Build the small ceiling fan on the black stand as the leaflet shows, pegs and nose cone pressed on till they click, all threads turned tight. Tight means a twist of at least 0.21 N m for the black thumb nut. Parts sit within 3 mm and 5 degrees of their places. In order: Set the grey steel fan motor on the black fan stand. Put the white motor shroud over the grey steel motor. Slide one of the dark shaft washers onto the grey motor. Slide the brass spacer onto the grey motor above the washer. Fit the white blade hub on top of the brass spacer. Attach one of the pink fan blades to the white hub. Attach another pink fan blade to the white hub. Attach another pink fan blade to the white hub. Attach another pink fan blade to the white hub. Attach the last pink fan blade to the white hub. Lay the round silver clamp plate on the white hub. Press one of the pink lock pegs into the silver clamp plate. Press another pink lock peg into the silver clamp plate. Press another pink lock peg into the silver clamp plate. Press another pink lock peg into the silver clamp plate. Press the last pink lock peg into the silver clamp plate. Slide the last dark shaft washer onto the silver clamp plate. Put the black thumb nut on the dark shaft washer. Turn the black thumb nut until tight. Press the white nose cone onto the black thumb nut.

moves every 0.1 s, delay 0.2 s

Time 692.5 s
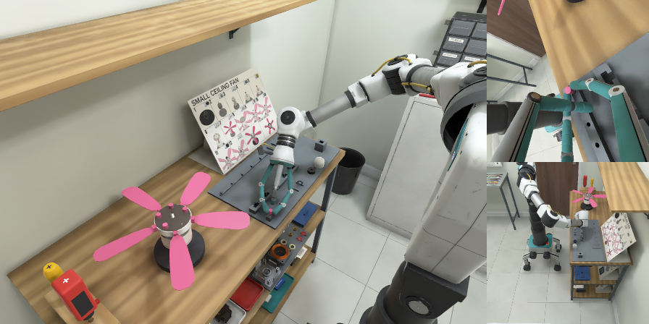C538 R523675411478570432509571570027t500537673i511504700m489504700e620588465

hold
hold
hold
R500499498
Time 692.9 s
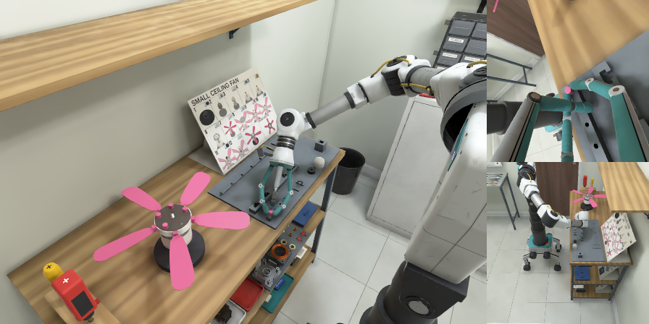C538 R523676411478570432509571570027t500537673i511504700m489504700e620588465

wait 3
Ri503502500m497502500
Ri504503500m496503500
Ri505503500m495503500
Ri502501500m498501500
Ri499500500m501500500
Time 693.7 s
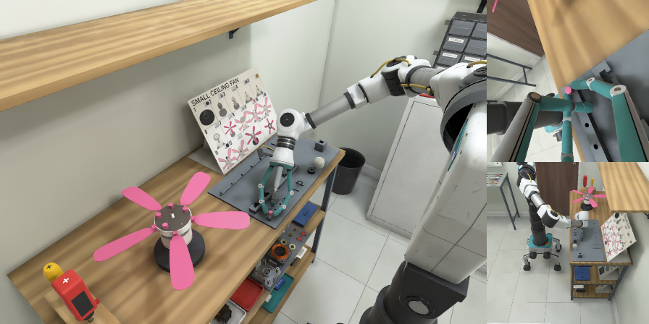C538 R523676411478570432509571570031t500537673i513506700m487506700e620588465

Ri498500500m502500500
hold
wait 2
R500490499t500449526i499500500m501500500
R500482498501502499500t500447527i501501500m499501500
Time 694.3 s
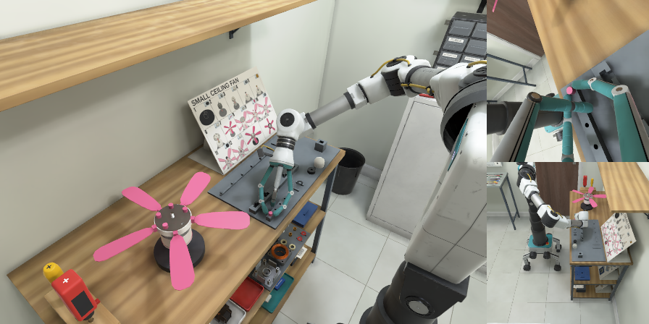C538 R523676411478570432509571570032t500537673i514507700m486507700e620588465

R500478497505510494500t500460517m499501500
R501480495509519488500
R501485494513528483500
R500489493516533480500
